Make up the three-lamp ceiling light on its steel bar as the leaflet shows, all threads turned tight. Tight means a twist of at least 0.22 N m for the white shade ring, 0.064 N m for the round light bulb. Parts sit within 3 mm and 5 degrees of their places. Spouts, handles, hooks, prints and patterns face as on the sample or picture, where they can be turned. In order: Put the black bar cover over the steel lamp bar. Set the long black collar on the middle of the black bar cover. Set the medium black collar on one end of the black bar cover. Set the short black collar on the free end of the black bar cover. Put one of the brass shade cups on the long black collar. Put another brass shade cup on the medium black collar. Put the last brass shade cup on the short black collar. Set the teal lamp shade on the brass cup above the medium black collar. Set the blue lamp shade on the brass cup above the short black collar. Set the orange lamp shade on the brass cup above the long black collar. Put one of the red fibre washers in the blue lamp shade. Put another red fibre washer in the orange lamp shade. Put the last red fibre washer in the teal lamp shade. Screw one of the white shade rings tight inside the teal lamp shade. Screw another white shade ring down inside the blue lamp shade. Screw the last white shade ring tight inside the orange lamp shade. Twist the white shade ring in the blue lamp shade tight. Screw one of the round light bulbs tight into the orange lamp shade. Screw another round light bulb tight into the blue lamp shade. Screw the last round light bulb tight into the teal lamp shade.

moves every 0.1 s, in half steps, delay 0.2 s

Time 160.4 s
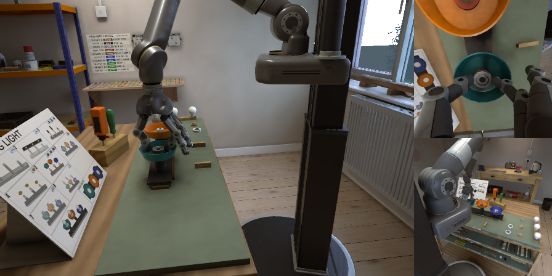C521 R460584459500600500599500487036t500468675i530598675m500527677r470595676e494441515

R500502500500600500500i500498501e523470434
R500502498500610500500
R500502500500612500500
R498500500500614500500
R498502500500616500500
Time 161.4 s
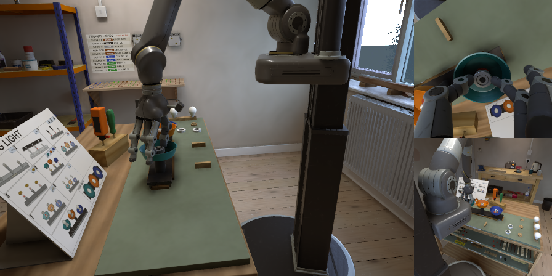C521 R459584459500600500450500414036t500469675i530595676m500528677r470594676e502432493

R500500502500616500500
R500500502500616502500
R501500504500614502500
R500500502500606500500
R500500502500594500500
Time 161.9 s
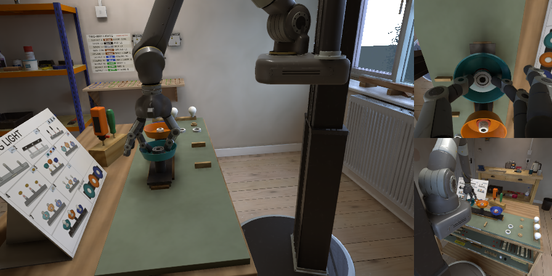C521 R459584459500600500400500508036t500469675i530595676m500528678r470594676e507431482

R500500502500558500500
R500500502500520500500
hold
hold
Rt500508498m500488497
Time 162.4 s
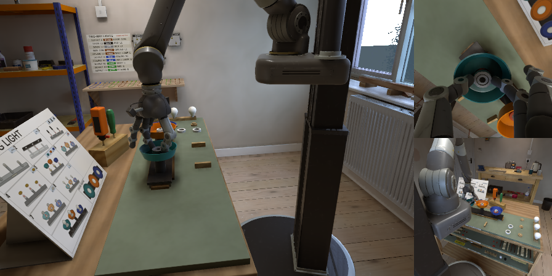C521 R459584459500600500421500561036t500468675i530595676m500528678r470594676e510431475

R500500502500494502500t500501500m500498500
R500502502500484500500t500499500m500501500
R502504500500472500500t500498500m500502500
R500504500500446500500t500497500m500503500
R500502500500418500500
R500500498500402500500t500499500i500507497m500503500r500507497
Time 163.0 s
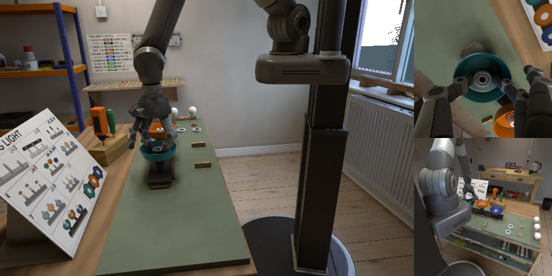C521 R459584459500600500414500551040t500467676i530595676m500530678r470594676e509431476

R500500498500396500500i500517491r500517491
R500500500500396500500i500521487r500517491
R502500500500396500500t500499500i500517488m500501500r500516489
R502500500500396500500r500512491
R500500500500396500500i500507495r500509493
